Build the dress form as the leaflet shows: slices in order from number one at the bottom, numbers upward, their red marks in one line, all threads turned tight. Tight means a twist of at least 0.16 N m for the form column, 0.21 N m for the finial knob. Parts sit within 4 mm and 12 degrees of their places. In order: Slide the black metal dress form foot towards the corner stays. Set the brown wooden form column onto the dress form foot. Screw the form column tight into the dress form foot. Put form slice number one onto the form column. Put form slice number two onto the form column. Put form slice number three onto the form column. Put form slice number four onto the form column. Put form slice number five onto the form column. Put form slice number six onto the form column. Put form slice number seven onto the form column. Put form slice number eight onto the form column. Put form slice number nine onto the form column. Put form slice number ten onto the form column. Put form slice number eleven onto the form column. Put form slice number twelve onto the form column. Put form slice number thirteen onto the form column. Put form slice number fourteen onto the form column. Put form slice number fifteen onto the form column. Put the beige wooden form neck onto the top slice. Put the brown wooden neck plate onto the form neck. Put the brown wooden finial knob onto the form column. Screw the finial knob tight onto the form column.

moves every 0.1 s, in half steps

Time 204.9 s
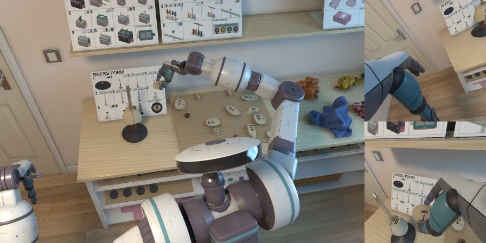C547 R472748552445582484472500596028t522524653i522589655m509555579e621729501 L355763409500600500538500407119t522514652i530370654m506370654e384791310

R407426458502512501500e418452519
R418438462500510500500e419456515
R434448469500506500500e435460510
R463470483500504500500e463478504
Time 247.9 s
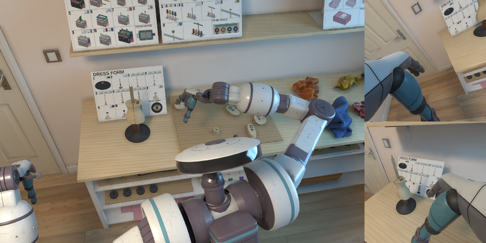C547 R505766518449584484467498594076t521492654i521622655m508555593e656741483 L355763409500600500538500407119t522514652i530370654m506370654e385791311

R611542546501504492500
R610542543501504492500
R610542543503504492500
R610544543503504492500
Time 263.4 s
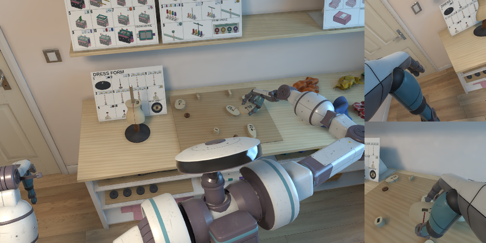C547 R597804564446582483469499595043t522515653i522600655m509555579e686742449 L355763409500600500538500407119t522514652i530370654m506370654e384791310

R385442478499508502500
R384442476499508502500e485496527
R383442478500508500500
R381440477502510501500
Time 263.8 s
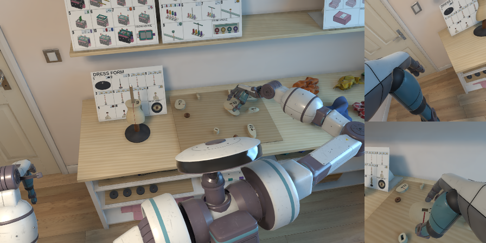C547 R570791559445582487475499597043t522515653i522600655m509555579e683742454 L355763409500600500538500407119t522514652i530370654m506370654e384791310

R381442477500510500500
R384442476500510500500
R386442476500510500500e453502558
R385444478500510500500e447498562
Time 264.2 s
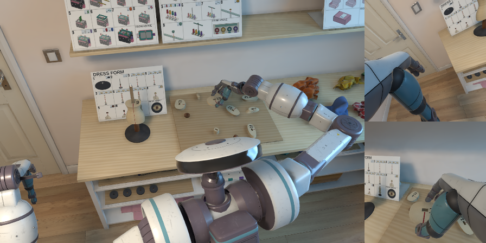C547 R546779554444582491483499599043t522515653i522600655m509555579e675744465 L355763409500600500538500407119t522514652i530370654m506370654e384791310

R383442478500510500500e440498566
R382444475500510500500e430498569
R382442475502510501500e419494572
R383442478500510500500e412492574
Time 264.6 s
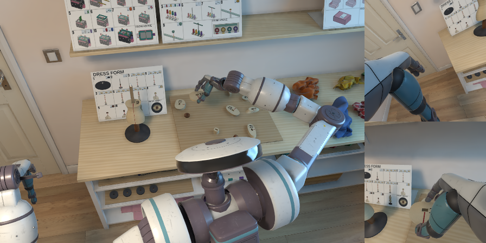C547 R521767550443582495490499600043t522515653i522600655m509555579e660743480 L355763409500600500538500407119t522514652i530370654m506370654e385791310

R383442478500510500500e402488572
R384442476500510500500e399482567
R384440476502508501500e395476562
R386446476501508498500e385474558
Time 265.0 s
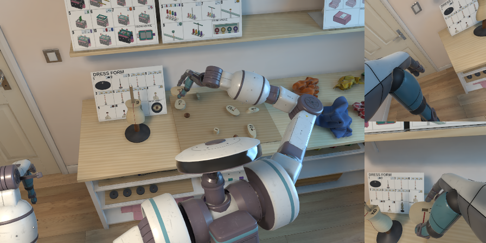C547 R497754545443582499497499600043t522515653i522600655m509555579e639739494 L355763409500600500538500407119t522514652i530370654m506370654e384791311

R383442478500508500500e381468553
R383442478502508501500e377464545
R383442478502506501500e378462537
R394446477500506500500e383462528
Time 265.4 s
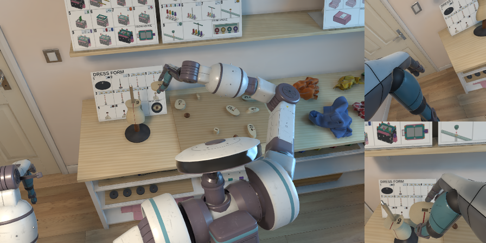C547 R473742540443582502502499600043t522515653i522600655m509555579e614732504 L355763409500600500538500407119t522514652i530370654m506370654e384791311

R410456480e399466519
R437468487502502501500
R472484495502502501500
hold
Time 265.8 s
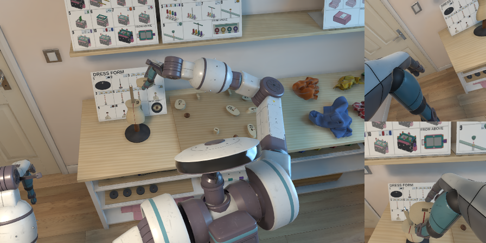C547 R458736537444583503505499600043t522515653i522600655m509555579e599727506 L355763409500600500538500407119t522514652i530370654m506370654e384791311

hold
hold
R469502504
R440502509
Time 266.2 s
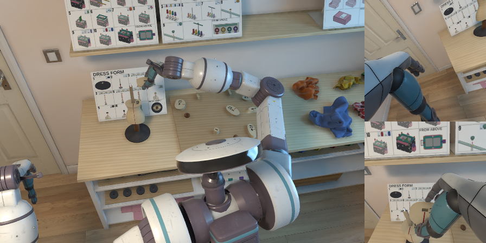C547 R459735538443582504505499600043t522515653i522600655m509555579e597727507 L356763409500600500538500407119t522514652i530370654m506370654e384791311

R422504512502502501500
R426504513e432490502
R442506510502502501500
R460506506
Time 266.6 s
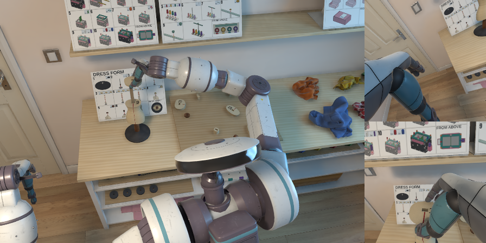C547 R442736540444582504506499600043t522515653i522600655m509555579e583726507 L355763409500600500538500407119t522514652i530370654m506370654e384791311

R478514503
R491520503
R497526501
R500530500
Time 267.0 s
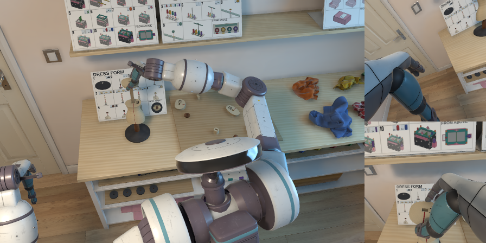C547 R439740541443582505506498600043t522515653i522600655m509555579e580728508 L355763409500600500538500407119t522514652i530370654m506370654e384791311

R501530498
R501530498
R500538500e504516501
R500554500e504520501
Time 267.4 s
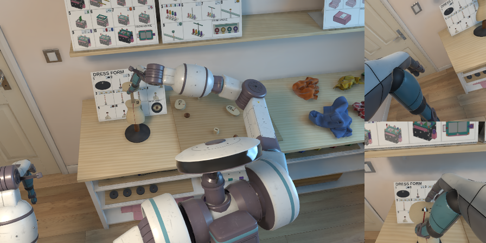C547 R439746541443582505506498600042t522515653i522600655m509555579e581732508 L355763409500600500538500407119t522514652i530370654m506370654e384791311

R500566500e508530501
R500570500e506536500
R501576498e506540500
R501574498e506540500
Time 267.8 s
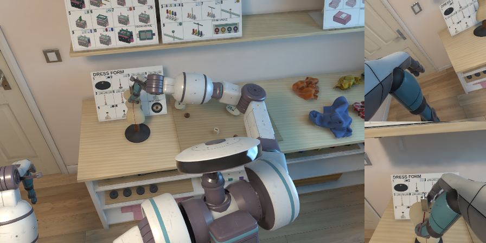C547 R439762541443582505506498600042t522515653i522600655m509555579e582739508 L355763409500600500538500407119t522514652i530370654m506370654e384791311

R501560498e504532499
R501542498e503522499
R500522500
hold
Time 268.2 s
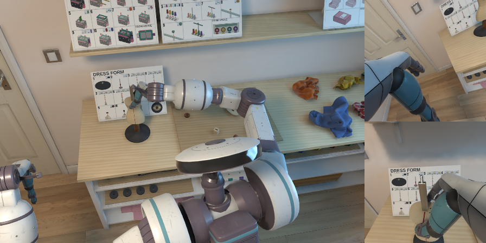C547 R439771541443582505506498600042t522515653i522600655m509555579e583744508 L355763409500600500538500407119t522514652i530370654m506370654e384791311

hold
hold
Rt500507499i500492499
R501502498t501500500i500499500
R501500498t500499500i500501500
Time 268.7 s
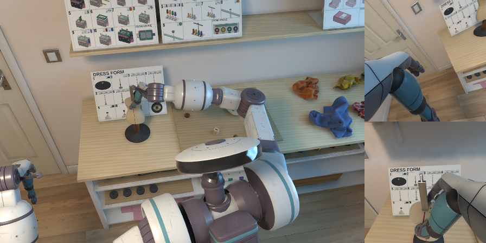C547 R439772541443582505506498600044t522514653i522602655m509555579e583745508 L355763409500600500538500407119t522514652i530370654m506370654e384791311

R503494499
R520474498t499499500i501500500
R545456498t500499500i501500500
R576456500499500497500t500495500i500504500m500500501e568472498
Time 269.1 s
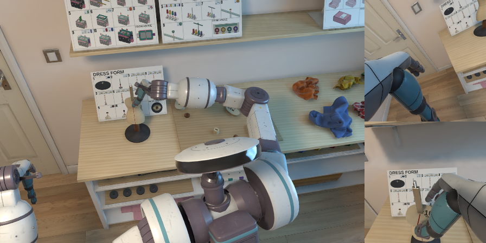C547 R443767541443582505506498600045t522513653i522602655m509555579e587743508 L355763409500600500538500407119t522514652i530370654m506370654e384791311

R599474506498502493500t500492500i500508500m500499507e584476495
R604504524499502491500t499490500i499511500m500498509e585492491
R594532546499502491500t499489500i499511500m500499509e578508488
R579556567498502489500t500489500i500511500m500501506e561516489
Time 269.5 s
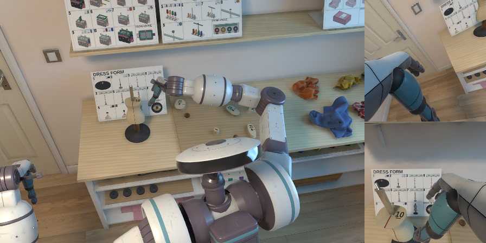C547 R464767545447585506508498600061t521503654i522614655m509553588e605741506 L356763409500600500538500407119t522514652i530370654m506370654e384791311

R567568577498502489500t500489500i500510500m500501504e546518490
R562572580498502489500t500492499i500507499e535520491
R562572578500504487500i500504499e530520491
R563572576500504487500t500498500m500500501e523520493
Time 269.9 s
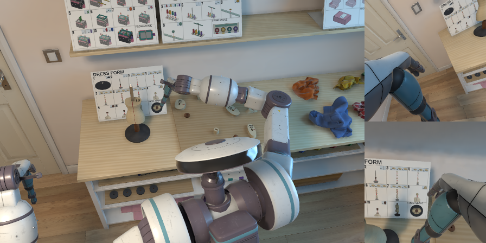C547 R479783563456590505509499600078t521491653i522625654m509554592e612745504 L355763409500600500538500407119t522514652i530370654m506370654e384791311

R562572578500504487500e519518494
R562572580499502489500e515518494
R562572578499502489500e512516496
R564572579499504489500
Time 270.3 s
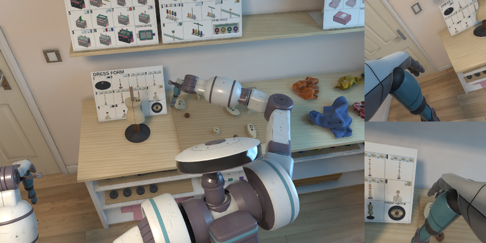C547 R493798580463593505511499599079t521490653i522625654m509554593e616748503 L355763409500600500538500407119t522514652i530370654m506370654e384791311

R562572578499504489500
R559574575501504492500
R555574569500502494500e497524497
R539576547501502496500e494522498
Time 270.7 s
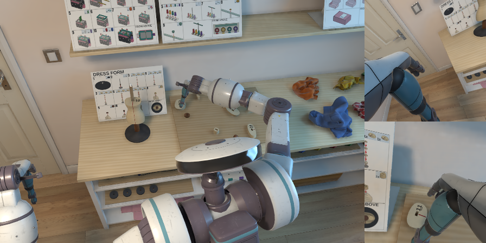C547 R504812594469595504512500599079t521490653i522625654m509554593e616754502 L355763409500600500538500407119t522514652i530370654m506370654e384791311

R521568526
R506546506503500499500
hold
R498498499
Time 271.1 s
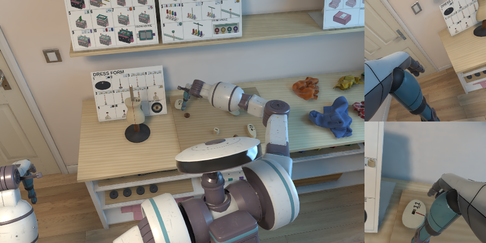C547 R506822597469595505513499599079t521490653i522625654m509554593e615757502 L355763409500600500538500407119t522514652i530370654m506370654e384791311

hold
R497502501t501502500i500495501
R485516508t501505500i500492501
R471532511t500505500
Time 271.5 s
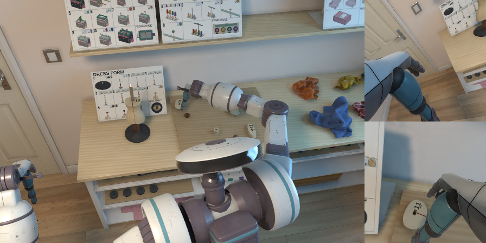C547 R505824598469595505513499599072t522494653i522619655m509554593e613758502 L356763409500600500538500407119t522514652i530370654m506370654e384791311

R469540511t500505500i500495500
R478536509t500505500i500496500
R487524506500500500500t500505500i500496500
R495514503t500505500i500496500
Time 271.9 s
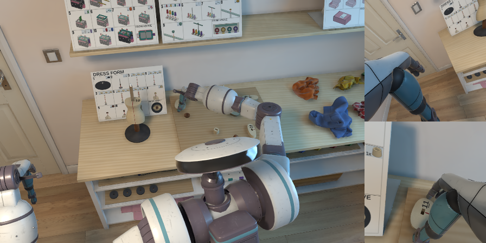C547 R500830600470595504512499599063t522500653i522614655m509554593e607762503 L355763409500600500538500407119t522514652i530370654m506370654e384791311

Rt500505500i500496500
Rt500505500i500496500
Rt500502500i500498500
Rt500507501i500493501m500500498
Rt500513501i501487501m500499496
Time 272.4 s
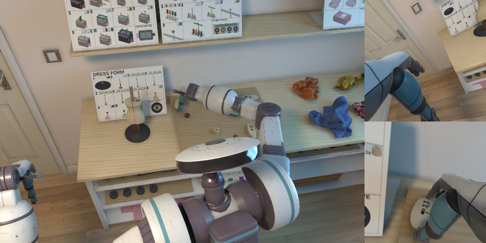C547 R500831600470595505512499599060t522503653i522612655m509554592e607762503 L355763409500600500538500407119t522514652i530370654m506370654e384791311

Rt500514501i501486501
Rt500514500i501486500m500500496
Rm500500496
Rm500500496
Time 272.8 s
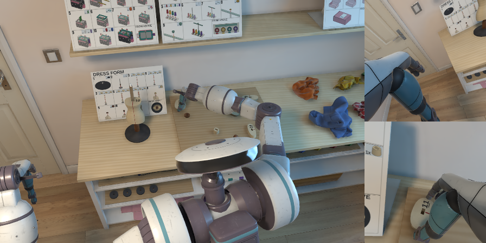C547 R500831600470595505513499599058t522504653i522610655m509554587e607762503 L355763409500600500538500407119t522514652i530370654m506370654e384791311

Rm500500496
R500500500500502500500
R499500497500518500500m500500496e488494504
R497498495500534500500
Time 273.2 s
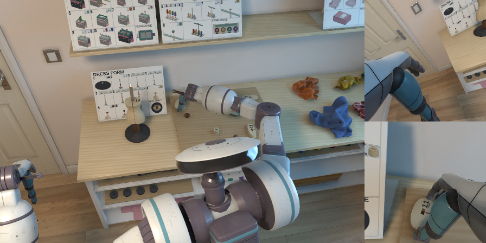C547 R500831600470595506517499598058t521504653i522610655m509554583e606762503 L355763409500600500538500407119t522514652i530370654m506370654e384791311

R497496495501546498500
R499496497501550498500m500501498
R497498495501552498500e445504507
R497502495501552498500
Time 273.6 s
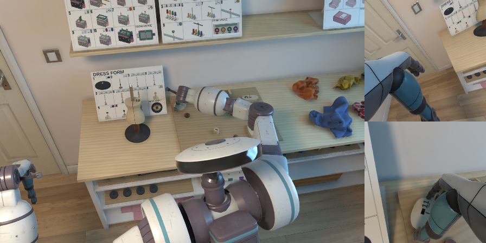C547 R500830599474595517553500584058t521504653i522610655m509554579e598763504 L355763409500600500538500407119t522514652i530370654m506370654e384791311

R495502496501550498500m500502499
R497502497501544498500
R499500497501528498500
hold
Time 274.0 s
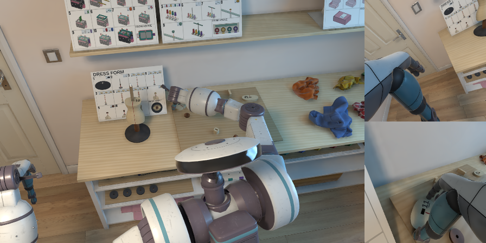C547 R500831599479595523573499568059t521504653i522610655m509556578e588765505 L355763409500600500538500407119t522514652i530370654m506370654e384791310

hold
hold
R500502500t501511501i500490501
Rt500504500i500497500
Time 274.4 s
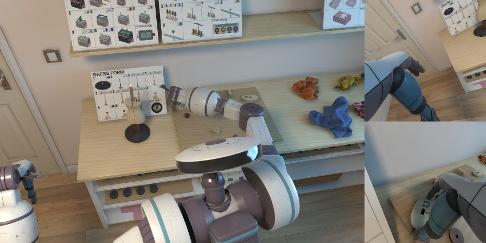C547 R500831599480595523573499568059t521504653i521611655m509556578e587765505 L355763409500600500538500407119t522514652i530370654m506370654e384791311

R500500500t500499500i501500500
R502494501i501500500e501490503
R503474499t500499500i500501500e507480504
R506450496t500499500e515474505
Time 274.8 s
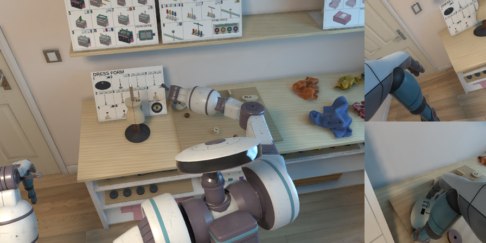C547 R500828598480595523573499568062t521502653i522613655m509556578e588763505 L355763409500600500538500407119t522514652i530370654m506370654e384791311

R514436484t500497500i500503500e528474505
R520436477t500494500i500507500m500499504e537472504
R516460482t500494500i500507500m500498509
Rm500498509
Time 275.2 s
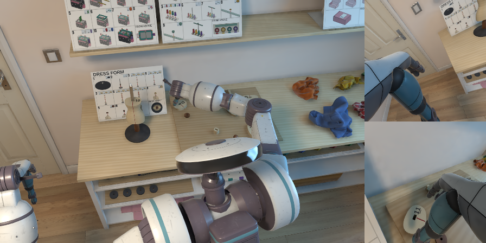C547 R504817595480595524573499568071t521496653i522620655m509554585e594758506 L356763409500600500538500407119t522514652i530370654m506370654e384791311

Rm500499508
Ri500501500m500500506
hold
hold
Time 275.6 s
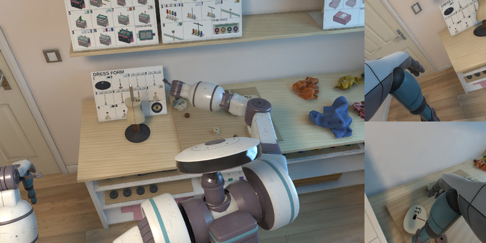C547 R503817595480595523573499568073t521495653i522621655m509554592e594758506 L355763409500600500538500407119t522514652i530370654m506370654e384791311

R503500503503472505500t501504500i500496500
R506504508503444509500t500505500i500495500m500500501
R512506508504432512500t500505500i500495500e601498483
R510504508504430514500t500504500i500496500
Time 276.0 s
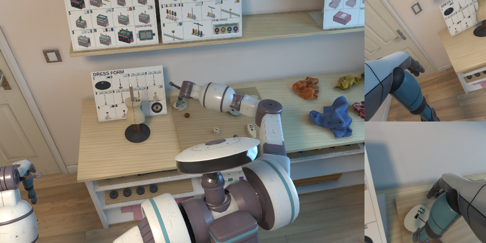C547 R504818596470594517549500587065t521500653i522616655m509554593e607758504 L355763409500600500538500407119t522514652i530370654m506370654e384791311

R508504509503428516500t500504500i500496500m500500499
R506504508501430517500t500501500i500499500m500501500
R506504508499438515500t500503500i500497500e544492487
R504502508499444515500t499500500i499500500e522486497
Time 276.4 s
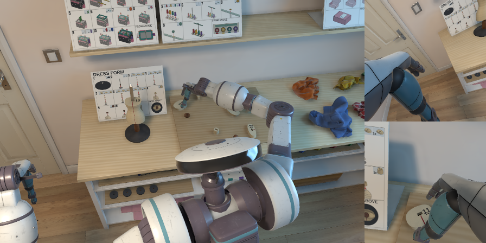C547 R504819597457590497497502600060t521503653i522612655m509555593e619758500 L355763409500600500538500407119t522514652i530370654m506370654e384791311

R503500509499448515500t499500500
R505502510498452512500t500499500i500501500m500499500
R502502511497454509500
R501502511495454509500
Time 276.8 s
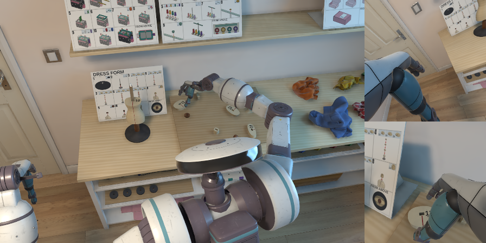C547 R505819598455587480463502593060t521503653i521613655m509554593e618760500 L355763409500600500538500407119t522514652i530370654m506370654e384791311

R499502510495452509500e439554505
R499504510494450511500e413556509
R503512516493456508500
R508518528496468505500
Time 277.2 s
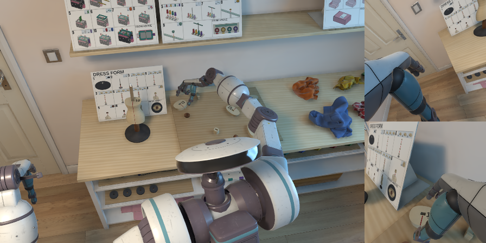C547 R505820600459583462435502576061t521503653i521613655m509554593e601769502 L355763409500600500538500407119t522514652i530370654m506370654e384791311

R508518528497480503500
R504512514497490501500
hold
hold
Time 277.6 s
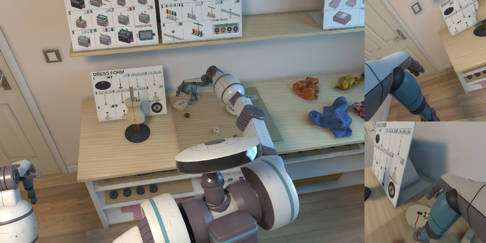C547 R506822603460582458430502571061t521503653i521613655m509554593e587767504 L355763409500600500538500407119t522514652i530370654m506370654e384791311

hold
R499500502501500498500
R497502501t500501500
R487514494t500504500i500496500
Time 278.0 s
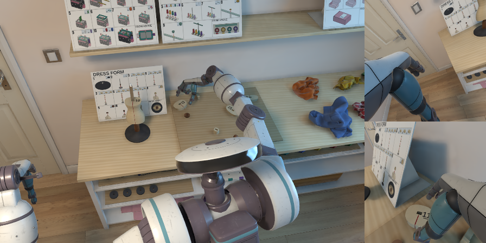C547 R506822603461582459430502571060t521503653i521613655m509554593e587767504 L355763409500600500538500407119t522514652i530370654m506370654e384791311

R477528486500502500500t500505500
R473536485t500505500i500496500
R480536489502502501500t500505500i500496500
R487526494t500504500i500496500
